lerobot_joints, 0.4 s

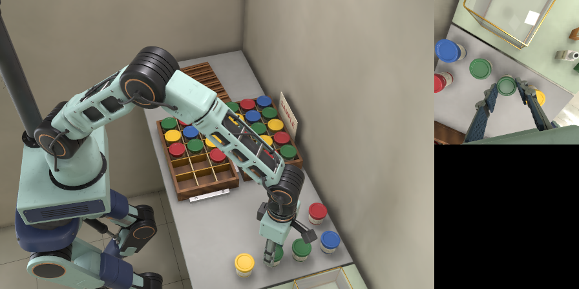R joints 32 41 1 90 0 49 7, 499 -284 57, 0 1 -100, -63 -78 -1, 48. Torso joints 315. Base. Camera 255 -836 1130, 12 65 -75, 98 -18 0
{"j1.pos": 32.0, "j2.pos": 40.8, "j3.pos": 0.8, "j4.pos": 89.9, "j5.pos": 0.2, "j6.pos": 49.4, "j7.pos": 7.2, "grip.pos": 35, "t1.pos": 314.7, "forward.pos": 0.0, "left.pos": 0.0, "turn_left.pos": 0.0}

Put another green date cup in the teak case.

{"j1.pos": 32.0, "j2.pos": 38.4, "j3.pos": 0.7, "j4.pos": 89.2, "j5.pos": 0.3, "j6.pos": 52.4, "j7.pos": 7.2, "grip.pos": 31, "t1.pos": 314.8, "forward.pos": 0.0, "left.pos": 0.0, "turn_left.pos": 0.0}
